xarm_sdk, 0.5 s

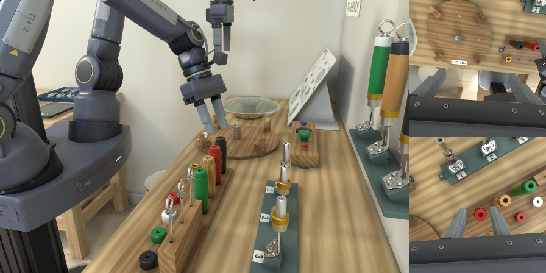R 462 70 160, 37 -18 -91, -42 -91 0, 41. L 428 295 321, 0 0 -100, 0 -100 0, 110. Base. Camera 637 -640 421, -26 89 -37, 96 27 -3
right.set_servo_cartesian([462.0, 70.3, 160.4, 179.7, -24.4, -25.0])
right.set_gripper_position(319)
left.set_servo_cartesian([427.6, 294.7, 320.5, 179.9, 0.0, 0.0])
left.set_gripper_position(850)
base.move(0.0, 0.0, 0.0)

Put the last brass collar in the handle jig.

right.set_servo_cartesian([383.7, 127.4, 111.7, 179.7, -15.9, -8.0])
left.set_servo_cartesian([427.8, 294.6, 320.6, 179.9, -0.1, 0.0])
base.move(-0.1, -0.1, 0.0)
